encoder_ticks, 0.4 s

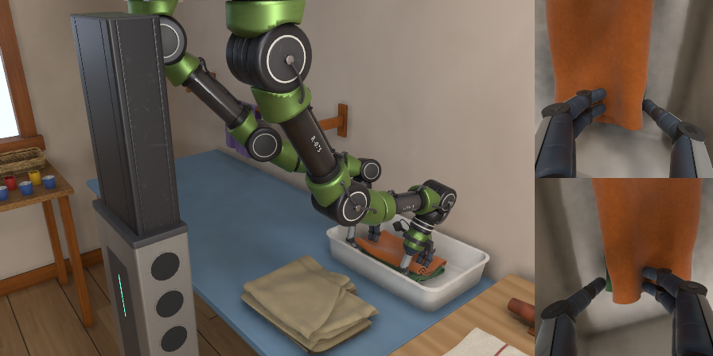R joints 4 23 60 4 -110 -7, 582 -231 50, 23 14 -96, 97 0 23, 49, tips 0 -34 146, 12 33 146, -12 32 147. L joints -24 35 41 16 -97 19, 583 -42 50, 23 -14 -96, -97 0 -24, 48, tips 0 33 146, 12 -32 147, -12 -32 147. Torso joints 752. Base. Camera -430 -917 811, 54 75 -38, 80 -60 -3
2099,2312,2725,2098,802,1963,49,0,-34,146,12,33,146,-12,32,147,1774,2442,2510,2233,944,2264,48,0,33,146,12,-32,147,-12,-32,147,752,0,0,2048

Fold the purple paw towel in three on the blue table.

2099,2304,2738,2098,796,1963,56,0,-37,146,12,36,146,-12,36,147,1773,2435,2524,2234,938,2267,56,0,37,146,12,-36,147,-12,-36,147,752,0,0,2048
